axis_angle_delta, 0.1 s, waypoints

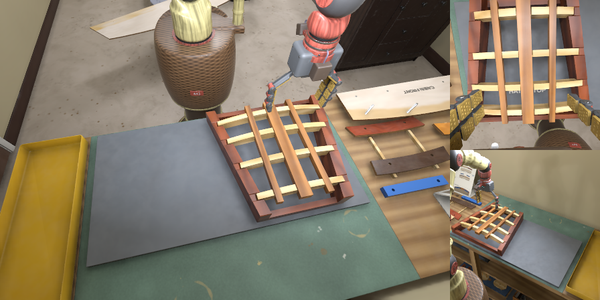R 545 303 232, 0 0 -100, 17 -98 0, 132. Base. Camera 942 99 684, -51 2 -86, 4 100 1

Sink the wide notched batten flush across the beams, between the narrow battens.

done
